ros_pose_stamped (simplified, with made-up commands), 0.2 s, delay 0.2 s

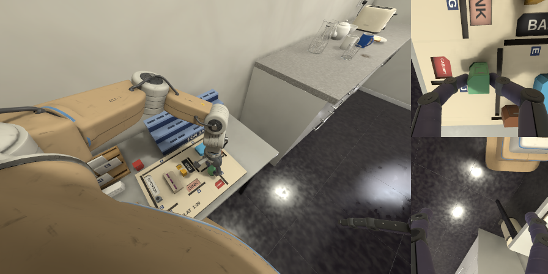R 281 -303 279, 0 0 -100, 0 100 0, 126, tips 0 -74 146, 0 74 147. L 351 149 59, -1 1 -100, 40 92 0, 21, tips 0 18 145, 0 -20 146. Base. Head 29 52. Camera 84 35 665, 54 30 -79, 48 -88 0
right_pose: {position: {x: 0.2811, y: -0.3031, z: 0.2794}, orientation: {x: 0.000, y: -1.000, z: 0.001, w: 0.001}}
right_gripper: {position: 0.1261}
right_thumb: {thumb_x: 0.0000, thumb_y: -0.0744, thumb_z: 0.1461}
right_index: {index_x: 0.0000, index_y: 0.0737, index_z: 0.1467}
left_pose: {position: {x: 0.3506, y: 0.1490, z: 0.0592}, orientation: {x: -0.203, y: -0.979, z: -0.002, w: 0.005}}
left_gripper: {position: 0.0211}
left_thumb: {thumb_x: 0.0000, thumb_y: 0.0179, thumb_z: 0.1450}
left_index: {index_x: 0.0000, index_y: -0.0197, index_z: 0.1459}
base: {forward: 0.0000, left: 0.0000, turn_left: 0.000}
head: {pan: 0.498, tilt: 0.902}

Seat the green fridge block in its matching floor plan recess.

right_pose: {position: {x: 0.2812, y: -0.3032, z: 0.2793}, orientation: {x: 0.000, y: -1.000, z: 0.001, w: 0.001}}
right_index: {index_x: 0.0000, index_y: 0.0736, index_z: 0.1468}
left_pose: {position: {x: 0.3505, y: 0.1466, z: 0.0550}, orientation: {x: -0.203, y: -0.979, z: 0.001, w: 0.009}}
left_gripper: {position: 0.0063}
left_thumb: {thumb_x: 0.0000, thumb_y: -0.0082, thumb_z: 0.1322}
left_index: {index_x: 0.0000, index_y: 0.0202, index_z: 0.1239}
base: {forward: -0.0001, left: 0.0001, turn_left: 0.000}
head: {pan: 0.495, tilt: 0.903}
